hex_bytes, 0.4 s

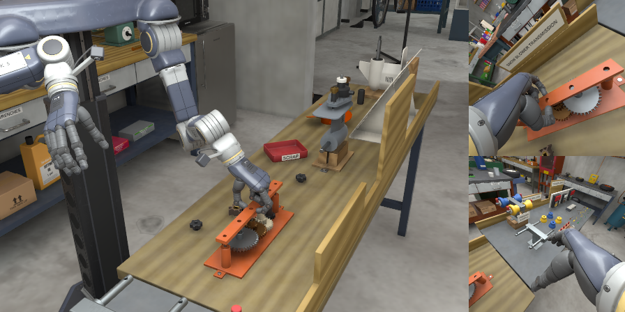R -297 410 853, 45 88 -13, -13 -8 -99, 96, tips 15 -12 123, 21 106 124, 4 106 125, -13 107 122, -28 104 102. L 31 650 998, 0 100 0, -90 0 44, 14, tips 16 -27 108, 19 -65 109, 6 -45 62, -11 -43 56, -22 -42 51. Base. Camera 735, -1 44 90, 100 2 0

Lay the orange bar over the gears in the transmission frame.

8008008008008008000008008008008008008008008008008008008008008008008058038C2800800800FFF800800800800800800800800800800800800800800800800800800
